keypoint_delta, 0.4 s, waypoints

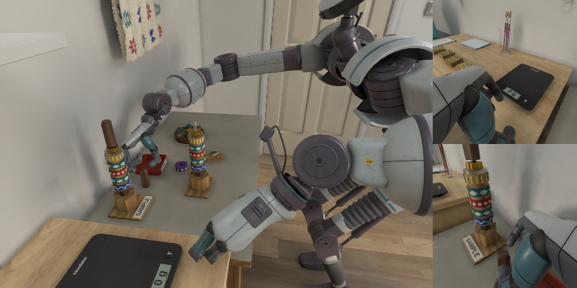R -271 540 756, 24 85 -46, -89 1 -46, 26, tips 24 26 134, 25 90 135, 8 55 93. L -12 422 352, -35 87 35, 69 -1 72, 36, tips 23 -19 141, 23 -97 143, 8 -54 93. Camera 605, -1 50 86, 100 2 0

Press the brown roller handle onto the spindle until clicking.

R504530492505500501497500497t499500500i501500500m500500500 L500500500497500497503500503t500500500i500499501m500499500
